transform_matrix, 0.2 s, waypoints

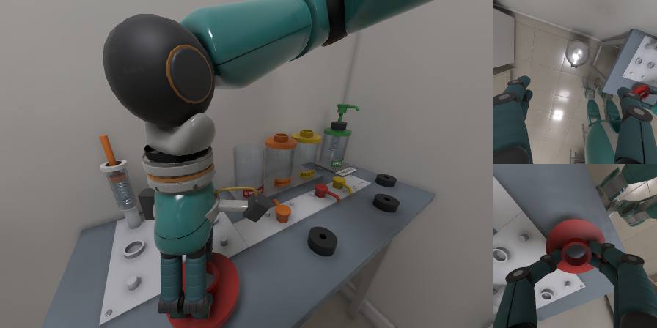R 316 -121 67, 0 0 -100, -72 70 0, 34, tips 0 -25 144, 12 27 146, -12 26 146. L 490 290 369, 0 0 -100, 0 -100 0, 126, tips 0 75 145, 12 -74 147, -12 -74 147. Base. Head -45 24. Camera 174 -65 292, 65 -64 -41, -70 -71 0
right matrix: -0.697 -0.717 0.000 0.316 -0.717 0.697 -0.004 -0.121 0.002 -0.003 -1.000 0.067; gripper: 0.034; thumb: 0.000 -0.025 0.144; index: 0.012 0.027 0.146; middle: -0.012 0.026 0.146
left matrix: 1.000 0.000 0.000 0.490 0.000 -1.000 0.000 0.290 0.000 0.000 -1.000 0.369; gripper: 0.126; thumb: 0.000 0.075 0.145; index: 0.012 -0.074 0.147; middle: -0.012 -0.074 0.147
base: 0.000 0.000 0.000
head: -0.779 0.418

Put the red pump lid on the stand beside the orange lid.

right matrix: -0.697 -0.717 -0.001 0.340 -0.717 0.697 -0.004 -0.151 0.003 -0.002 -1.000 0.101; gripper: 0.019; thumb: 0.000 0.004 0.132; index: 0.012 0.001 0.137; middle: -0.012 0.002 0.138
left matrix: 1.000 0.000 0.000 0.490 0.000 -1.000 0.001 0.290 0.000 -0.001 -1.000 0.369
head: -0.777 0.419
